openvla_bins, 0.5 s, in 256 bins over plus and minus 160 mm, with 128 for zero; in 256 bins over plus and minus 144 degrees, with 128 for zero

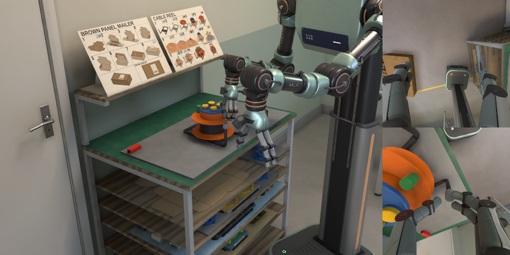R 155 -47 1846, -11 95 29, 38 31 -87, 18, tips 0 -18 142, 12 18 144, -12 17 144. L 191 79 1270, 4 92 40, -52 -32 79, 126, tips 0 75 145, 12 -74 147, -12 -74 147. Base. Camera 853, -4 -92 -40

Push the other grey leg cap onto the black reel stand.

153 82 164 130 126 125 69 128 121 130 128 134 130 128 136 129 128 127 129 128 128 128 255 128 128 128 128 128 128 128 128 128 128 128 128
